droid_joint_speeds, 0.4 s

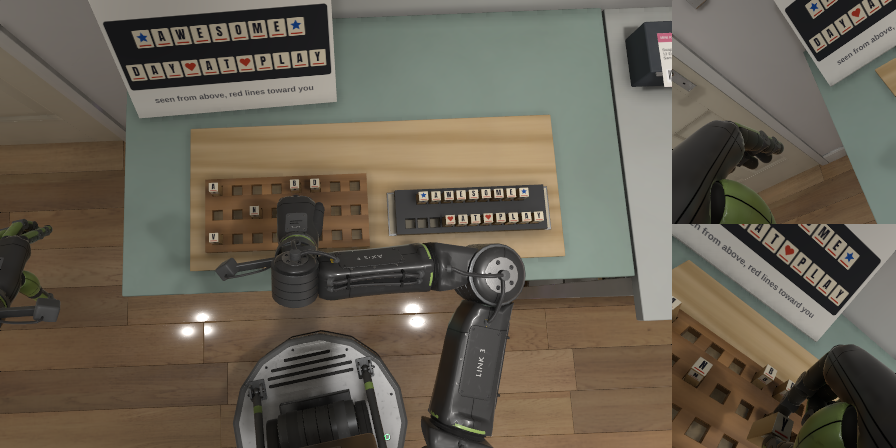R joints 92 29 -77 112 59 -102 86, 482 -75 132, 0 0 -100, 99 -17 0, 5, tips 15 31 124, 16 59 125, 7 44 67, -10 40 60, -21 39 54. L joints 95 63 -59 106 77 -96 39, 481 313 244, 0 0 -100, -100 0 0, 96, tips 15 12 123, 21 -106 124, 4 -106 125, -13 -107 122, -28 -104 102. Torso joints 292. Base. Camera 329 -125 1060, 15 -3 -99, -20 -98 -1

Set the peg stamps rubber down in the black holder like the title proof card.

[-0.11, 0.76, 0.17, 0.35, 0.08, 0.17, -0.38, 1.00, 0.000, 0.000, 0.000, 0.000, 0.000, 0.000, 0.000, 0.000, -0.008, 0.000, 0.002, -0.004, -0.001, 0.003, -0.006, 0.00, 0.00, 0.00, 0.00, 0.00, 0.00, 0.00, 0.00, 0.000, 0.000, 0.000, 0.000, 0.000, 0.000, 0.000, 0.000, 0.000, 0.000, 0.000, 0.000, 0.000, 0.000, 0.000, 0.000, 0.000, 0.000, 0.000]
